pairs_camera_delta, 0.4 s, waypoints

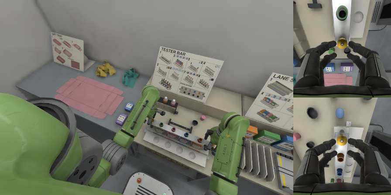R 353 257 696, 0 60 80, -32 75 -57, 29, tips 18 -23 147, 18 23 147, -18 22 147, -18 -22 146. L 18 135 789, 0 60 80, -44 72 -54, 29, tips 19 23 147, 18 -23 147, -18 -22 146, -18 22 146. Base. Camera 855, 0 -61 -80

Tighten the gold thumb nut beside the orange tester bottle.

R: position x=+2 y=+14 z=-8 rotation rx=-0.2 ry=-32.2 rz=-42.3 grip=+1 thumb thumb_x=+0 thumb_y=+0 thumb_z=+0 index index_x=+0 index_y=+0 index_z=+0 middle middle_x=+0 middle_y=+0 middle_z=+0 ring ring_x=+0 ring_y=+0 ring_z=+0 | L: position x=+1 y=+14 z=-8 rotation rx=-0.2 ry=-31.4 rz=-42.1 grip=-1 thumb thumb_x=+0 thumb_y=+0 thumb_z=-1 index index_x=+0 index_y=+0 index_z=+0 middle middle_x=+0 middle_y=+0 middle_z=+0 ring ring_x=+0 ring_y=+0 ring_z=+0 | base forward=+0 left=+0 turn_left=+0.0
